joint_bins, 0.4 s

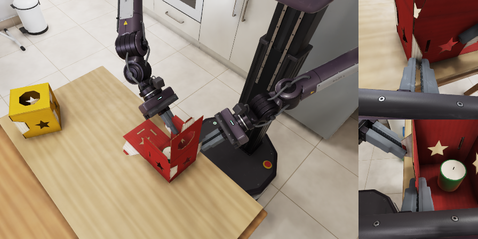R joints 51 42 -99 82 -19 24 34, 423 -31 838, 0 82 -57, 100 0 1, 1. L joints -32 10 -23 101 4 -7 -3, 392 62 823, 80 -32 -50, -38 -93 0, 7. Torso joints 845. Base. Camera 763 289 1495, -45 -41 -79, -72 70 5

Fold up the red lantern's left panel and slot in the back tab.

128 128 128 128 128 128 128 0 118 133 130 135 128 132 130 83 128 128 128 128
